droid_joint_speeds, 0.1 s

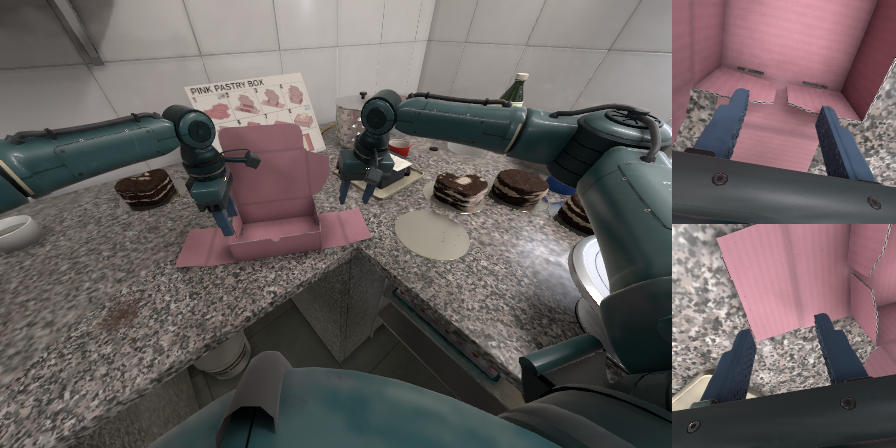R joints 99 43 -95 93 94 -78 52, 533 -183 90, 17 13 -98, 4 99 14, 50. L joints 98 23 -97 74 98 -87 137, 546 112 72, 1 -1 -100, -100 7 -1, 57. Torso joints 356. Base. Head -15 42. Camera 109 -22 411, 72 -19 -67, -26 -97 0

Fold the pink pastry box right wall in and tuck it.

[-0.27, -0.04, -0.11, -0.47, 0.36, -0.08, -0.41, 0.53, 0.00, 0.00, 0.00, 0.00, 0.00, 0.00, 0.00, 0.48, -0.002, 0.000, 0.000, 0.00, 0.00, 0.00]
